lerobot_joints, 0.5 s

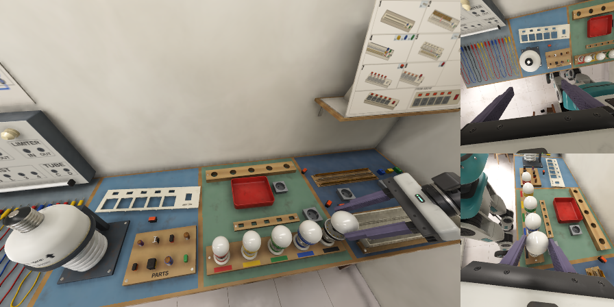R joints 71 107 -89 121 -52 60 100, 300 -328 137, 14 63 -76, 98 -22 0, 59. L joints 10 124 30 108 -41 112 -146, 268 350 450, 0 0 -100, 0 -100 0, 128. Torso joints 376. Base. Head -6 43. Camera 152 -8 550, 73 -7 -68, -10 -99 0
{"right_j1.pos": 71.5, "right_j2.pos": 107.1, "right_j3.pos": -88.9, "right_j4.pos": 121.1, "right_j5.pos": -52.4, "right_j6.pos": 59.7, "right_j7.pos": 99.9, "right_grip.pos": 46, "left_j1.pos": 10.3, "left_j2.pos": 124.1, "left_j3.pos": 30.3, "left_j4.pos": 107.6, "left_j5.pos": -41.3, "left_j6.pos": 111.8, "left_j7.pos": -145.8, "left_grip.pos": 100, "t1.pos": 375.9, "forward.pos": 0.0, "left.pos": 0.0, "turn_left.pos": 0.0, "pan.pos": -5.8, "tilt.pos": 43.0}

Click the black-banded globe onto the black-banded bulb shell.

{"right_j1.pos": 69.7, "right_j2.pos": 105.5, "right_j3.pos": -91.5, "right_j4.pos": 119.8, "right_j5.pos": -52.9, "right_j6.pos": 56.2, "right_j7.pos": 97.3, "right_grip.pos": 39, "left_j1.pos": 10.4, "left_j2.pos": 124.1, "left_j3.pos": 30.3, "left_j4.pos": 107.6, "left_j5.pos": -41.3, "left_j6.pos": 111.9, "left_j7.pos": -145.8, "left_grip.pos": 100, "t1.pos": 375.9, "forward.pos": -0.1, "left.pos": 0.0, "turn_left.pos": 0.0, "pan.pos": -5.7, "tilt.pos": 43.0}
